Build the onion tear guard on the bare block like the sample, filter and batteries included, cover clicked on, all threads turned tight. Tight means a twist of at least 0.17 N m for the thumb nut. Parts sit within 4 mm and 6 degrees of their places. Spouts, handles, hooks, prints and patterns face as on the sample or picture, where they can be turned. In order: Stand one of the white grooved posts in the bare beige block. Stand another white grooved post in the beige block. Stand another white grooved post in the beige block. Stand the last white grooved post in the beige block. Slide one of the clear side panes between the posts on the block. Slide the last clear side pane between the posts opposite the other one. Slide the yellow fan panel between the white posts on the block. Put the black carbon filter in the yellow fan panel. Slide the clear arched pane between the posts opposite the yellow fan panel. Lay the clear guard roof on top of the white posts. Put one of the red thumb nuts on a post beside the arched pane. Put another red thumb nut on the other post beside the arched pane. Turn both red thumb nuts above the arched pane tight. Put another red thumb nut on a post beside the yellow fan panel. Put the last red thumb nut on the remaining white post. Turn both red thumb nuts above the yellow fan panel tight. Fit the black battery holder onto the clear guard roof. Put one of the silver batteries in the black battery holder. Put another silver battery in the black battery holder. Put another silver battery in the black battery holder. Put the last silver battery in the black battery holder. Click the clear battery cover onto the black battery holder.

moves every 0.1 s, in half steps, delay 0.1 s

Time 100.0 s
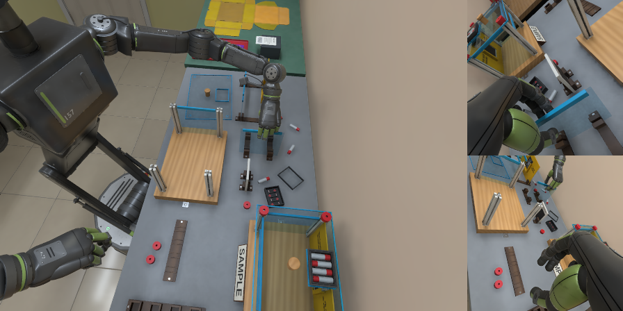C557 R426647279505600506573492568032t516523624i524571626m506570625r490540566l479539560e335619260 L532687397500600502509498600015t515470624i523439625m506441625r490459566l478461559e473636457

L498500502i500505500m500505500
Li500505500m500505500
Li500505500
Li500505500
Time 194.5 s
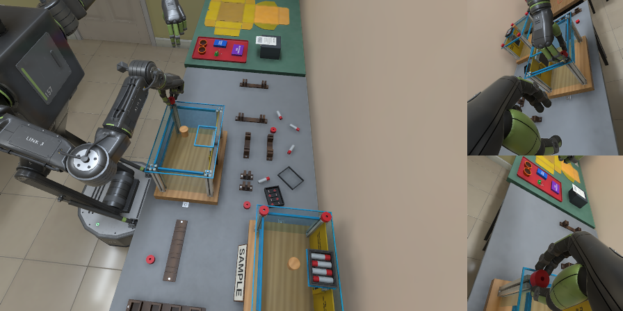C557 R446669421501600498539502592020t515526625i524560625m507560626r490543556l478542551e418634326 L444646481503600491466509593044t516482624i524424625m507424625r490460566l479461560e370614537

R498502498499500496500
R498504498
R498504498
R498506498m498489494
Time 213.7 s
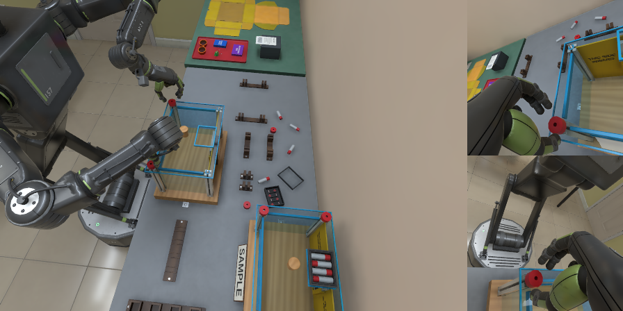C557 R439666351499600500416500555037t515521625i524573625m506573626r490540566l479539560e403626298 L447666421500600500413500450038t515480624i524427625m506427625r490460566l479461560e428600482

R498498502500462500500e521462522
R496500501500464500500e517466519
R496498501500468500500e517474519
R498500500500476500500e512484516
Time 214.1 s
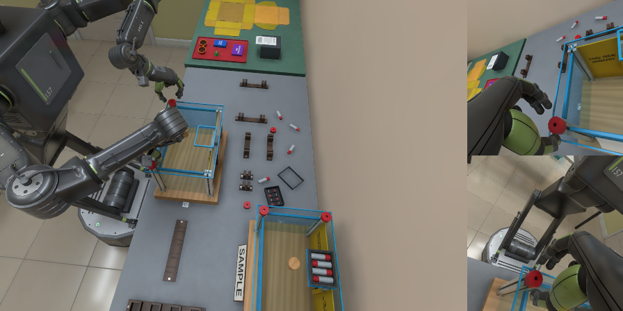C557 R439667351499600500404499527037t515521625i524573625m506573626r490540566l479539560e407618302 L447666421500600501414500450038t515480624i524427625m506427625r490460566l479461560e428600482

R498498502500484500500 L498496502
Re507490509
hold
R498496500
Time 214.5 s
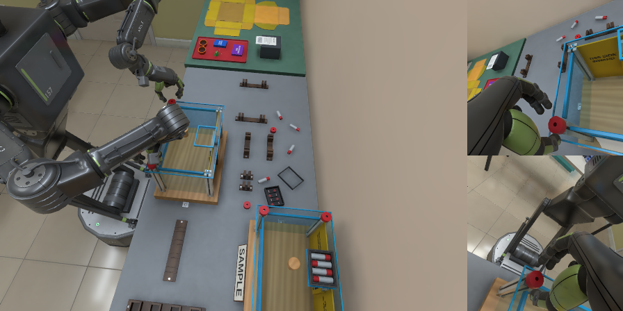C557 R439667351499600499401499517037t515521625i524573625m506573626r490540566l479539560e408616304 L447666421500600501414500450038t515480624i524427625m506427625r490460566l479461560e428601482

hold
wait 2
R497498504
L498498500
hold
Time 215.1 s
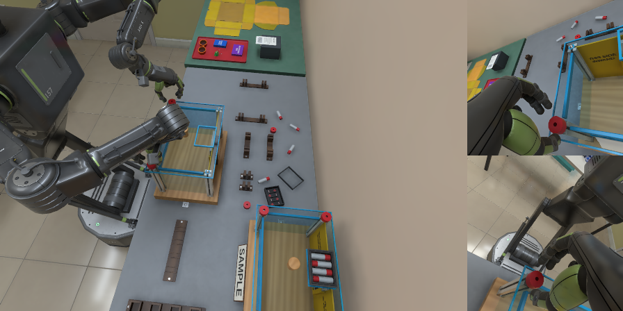C557 R439667351499600499402499517037t515521625i524573625m506573626r490540566l479539560e408615304 L447666421500600501414500450038t515480624i524427625m506427625r490460566l479461560e428601482

hold
hold
R498510502t501504499i500499500m500498499 L498512500t500499500l500500499
R498520502t501508499i500497500m500496499r500501498l500500499e503500505 L498522500t500493499i500503499m500503499r500500499l500500498
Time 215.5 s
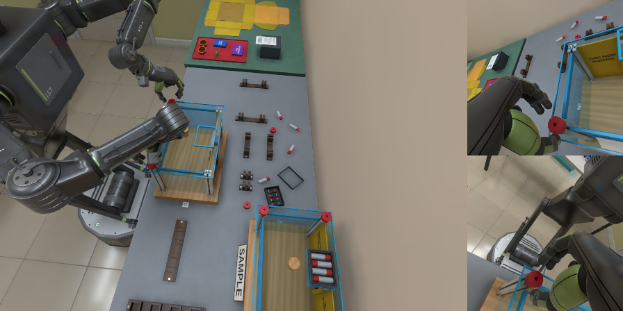C557 R439667351499600499402499517037t515521625i524573625m506573626r490540566l479539560e408615304 L447666421500600501414500450038t515480624i524427625m506427625r490460566l479461560e428601482

R496524501t500503500i500499500m500499500r500501500l501500500e503494505 L498524500t500498500i500501500m500501500r499500500l500500499
R498516502t500506499i500497499m500497499r500500499l500500499e503494505 L498518500t500493499i500504500m500504499r500500499l500500499
R496508501t500497500i500499500m500500501r500500501l500500501 L498508502t500499500i500499500m500500501r500500501l500500501
Lt500493499i500503500m500503500r500500499l501500499
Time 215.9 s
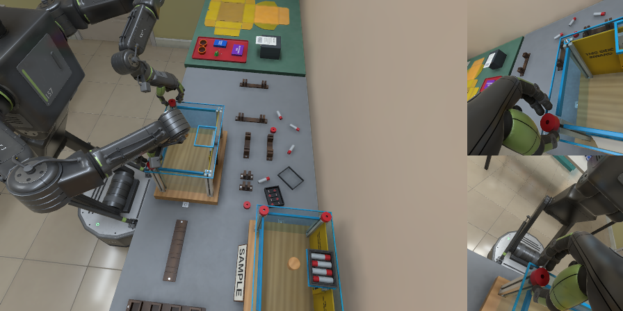C557 R439671351499600499402499518028t515527624i524570625m506570624r490540565l479539559e408615304 L447671421500600501414500450029t515474623i524430625m506430624r490460565l478461559e429604481

Rt500495501 Lt501488497i499505499m500505498r500500497l501499497
R498498502t500498501 Lt500503501i500500501m500499500r500500501l500500501
Lt499508502r500500502l500500502
Rt500501500 Lt499509502r500500502l500500502
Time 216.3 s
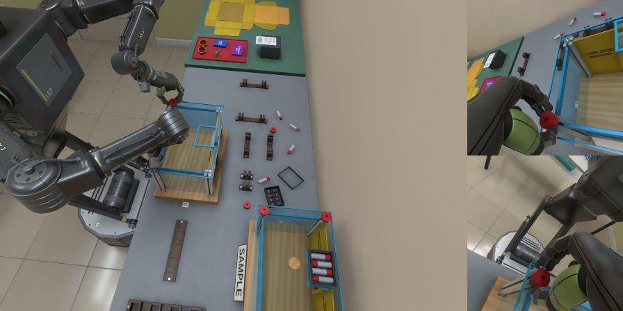C557 R439672351499600499402499518033t515522624i524570625m506571626r490540566l478539560e408615304 L447671421500600501414500450024t516470623i523432625m506432624r490460564l479461557e429604481

R500498502t500506500i500495500m500494500 Lt500502501i500506500m500504501
R500498500500502500500 L498498502500502500500t500499500
R500498498500524500500t500506500i500495500m500494499 L498498502500526500500i500507499m500505500
R500498500500560500500t500500499i500495500m500494499 L498500500500562500500i500506500m500506500
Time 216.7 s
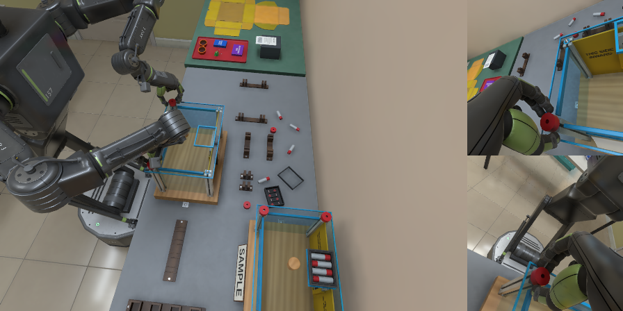C557 R439672351499600499402499520024t515527625i524566625m506566626r490540566l478539560e408615304 L447671421500600501412500452027t515477625i523435626m506433626r490460566l479461559e429604481

R498498502500586500500t500499500i499500500m500494500 L498500500500586500500i500505500m500506500
R496498501500594500500t501504499i500499499m500499499 L496498501500594500500i500499500m500505500
R498498500498594500500t502514497i499496499m500498498r500500498l501500498 L496498501500596502500m500506500
R498498500500594500500t502522494i499492498m500495497r500500497 L496498501500598502500t500494499i500504499m500502499
